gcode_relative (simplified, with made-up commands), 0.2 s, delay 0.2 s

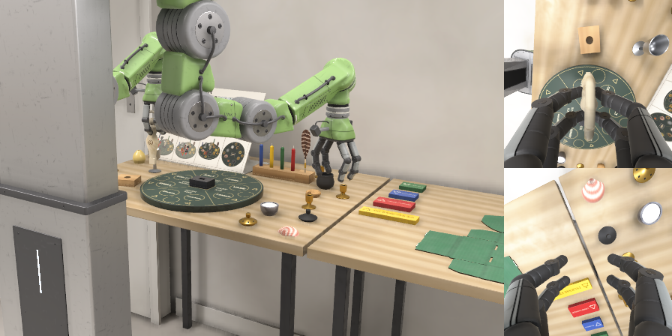R 506 -346 140, 0 0 -100, 34 94 0, 59, tips 18 -38 147, 18 37 147, -18 37 147, -18 -37 147. L 508 243 183, 0 1 -100, 98 22 0, 10, tips 18 14 146, 18 -13 145, -18 -5 142, -18 5 142. Base. Camera -902 -900 563, 84 48 -27, 50 -87 1

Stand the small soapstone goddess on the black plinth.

T1 G91 G1 X0.0 Y0.0 Z0.0 A0.0 B0.0 C0.0 S59.6
T2 G91 G1 X9.5 Y-52.7 Z1.3 A-0.2 B0.1 C-3.8 S0.0
